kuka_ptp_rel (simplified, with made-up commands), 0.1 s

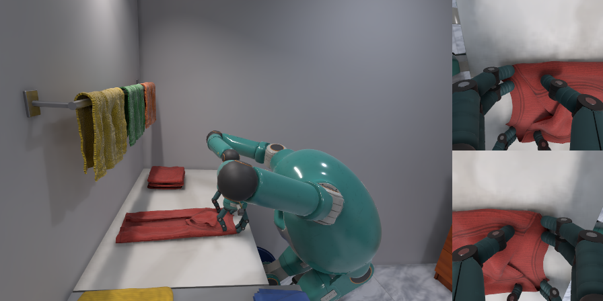R joints 118 61 -70 138 95 -87 -81, 349 -81 799, 4 5 -100, -99 -9 -5, 34, tips 0 -26 145, 12 25 146, -12 25 146. L joints 141 57 -93 138 -81 69 113, 337 54 802, 5 -5 -100, 100 8 4, 34, tips 0 26 146, 12 -25 147, -12 -25 147. Torso joints 297. Base. Camera 474 868 1356, -11 -95 -29, -99 10 6

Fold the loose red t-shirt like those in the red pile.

R: PTP_REL {A1 -0.21, A2 -0.05, A3 -0.15, A4 -0.11, A5 -0.29, A6 0.08, A7 -0.12}
R: GRIP(34.0)
L: PTP_REL {A1 -0.08, A2 -0.20, A3 -0.17, A4 -0.17, A5 -0.18, A6 0.15, A7 -0.03}
L: GRIP(34.0)
